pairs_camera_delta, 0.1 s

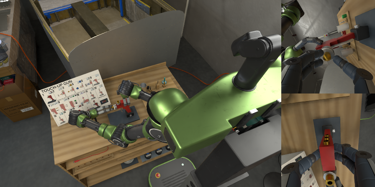R -104 54 1210, 1 61 79, 35 74 -57, 21, tips 0 -20 144, 12 18 146, -12 18 146. L -205 102 1212, 93 -29 21, -14 24 96, 20, tips 0 19 145, 12 -18 147, -12 -18 146. Base. Camera 2066, -1 -61 -79

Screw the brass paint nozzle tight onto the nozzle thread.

R: position x=+0 y=+0 z=-1 rotation rx=+0.1 ry=+0.0 rz=+0.0 grip=-15 thumb thumb_x=+0 thumb_y=+16 thumb_z=-6 index index_x=+0 index_y=-10 index_z=-3 middle middle_x=+0 middle_y=-10 middle_z=-3 | L: position x=+5 y=-1 z=+1 rotation rx=+0.0 ry=+0.1 rz=+0.0 grip=-1 thumb thumb_x=+0 thumb_y=+0 thumb_z=+0 index index_x=+0 index_y=+0 index_z=+0 middle middle_x=+0 middle_y=+0 middle_z=+0 | base forward=+0 left=+0 turn_left=+0.0
